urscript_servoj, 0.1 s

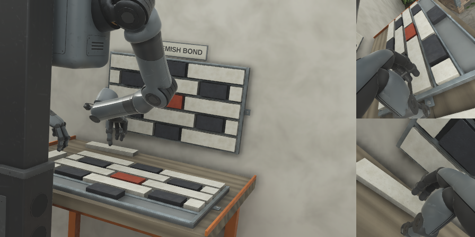R joints 37 13 -76 72 -5 -61 87, 553 71 56, 9 0 -100, 100 4 9, 57, tips 17 9 124, 27 83 125, 6 83 125, -13 40 67. L joints 34 81 -97 114 -55 10 85, 276 172 70, 1 -2 -100, -14 99 -2, 58, tips 16 -9 124, 27 -83 125, 6 -84 125, -13 -41 66. Torso joints 825. Base. Camera -889 -742 489, 92 35 -19, 37 -92 10
servoj([0.6459, 0.2204, -1.3251, 1.2578, -0.0820, -1.0682, 1.5177]) # right
rq_move(103) # right
set_thumb([0.017, 0.009, 0.124]) # right
set_index([0.027, 0.083, 0.125]) # right
set_middle([0.006, 0.083, 0.125]) # right
set_ring([-0.013, 0.040, 0.067]) # right
servoj([0.5916, 1.4078, -1.6953, 1.9919, -0.9515, 0.1725, 1.4757]) # left
rq_move(102) # left
set_thumb([0.016, -0.009, 0.124]) # left
set_index([0.027, -0.083, 0.125]) # left
set_middle([0.006, -0.084, 0.125]) # left
set_ring([-0.013, -0.041, 0.066]) # left
set_torso([0.825])
set_base([0.000, 0.000, 0.0000])

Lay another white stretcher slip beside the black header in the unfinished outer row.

servoj([0.6975, 0.1017, -1.3443, 1.0604, -0.0910, -0.9951, 1.5480]) # right
set_thumb([0.017, 0.010, 0.124]) # right
servoj([0.4895, 1.4118, -1.5260, 1.8518, -0.8950, 0.4180, 1.2740]) # left
rq_move(101) # left
set_thumb([0.016, -0.010, 0.124]) # left
set_index([0.027, -0.084, 0.125]) # left
set_base([0.000, 0.000, -0.0002])
